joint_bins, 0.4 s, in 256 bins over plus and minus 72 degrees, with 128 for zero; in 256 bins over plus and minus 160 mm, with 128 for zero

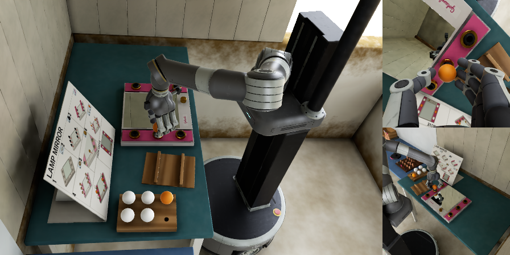R joints -56 65 -79 127 53 79 163, 479 -41 934, 0 0 -100, -34 94 0, 49, tips 0 -37 176, 30 34 178, 0 35 178, -30 34 178. Torso joints 814. Base. Camera 745 837 1923, -29 -62 -73, -94 31 11

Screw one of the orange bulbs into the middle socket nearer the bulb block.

133 111 139 128 122 108 60 81 128 128 128 128 128 128 128 127 128 128 128 128 128 128 128 128
